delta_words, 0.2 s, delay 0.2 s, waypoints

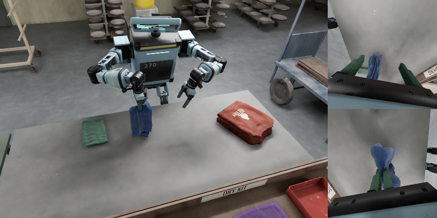R -131 936 1081, 2 100 -4, -30 5 95, 7. L 142 937 1148, -40 91 -12, 27 -1 -96, 98. Base. Camera 2004, 2 66 75, 100 -3 0

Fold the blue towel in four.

R right 3 up 15 near 3 tipaway 2 close 1 L right 3 up 7 away 4 tipaway 0 B500500500
